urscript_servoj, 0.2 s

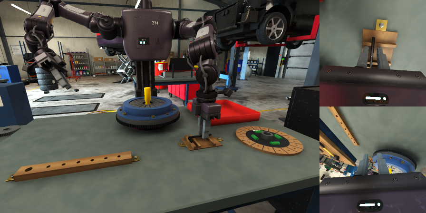R joints 27 116 -56 119 -19 29 28, 411 -384 1044, 43 50 -75, -90 15 -41, 20. L joints 83 2 -117 37 -67 17 40, 620 101 877, 0 0 -100, 100 0 0, 19. Torso joints 806. Base. Camera 1073 -163 1135, -93 21 -29, 23 97 -1
servoj([0.4724, 2.0169, -0.9726, 2.0720, -0.3289, 0.5032, 0.4884]) # right
rq_move(209) # right
servoj([1.4479, 0.0316, -2.0459, 0.6439, -1.1668, 0.2947, 0.7067]) # left
rq_move(210) # left
set_torso([0.806])
set_base([0.000, 0.000, 0.0000])

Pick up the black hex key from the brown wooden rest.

servoj([0.4733, 2.0184, -0.9742, 2.0740, -0.3274, 0.5030, 0.4886]) # right
servoj([1.4365, 0.0249, -2.0512, 0.6281, -1.1573, 0.2948, 0.7021]) # left
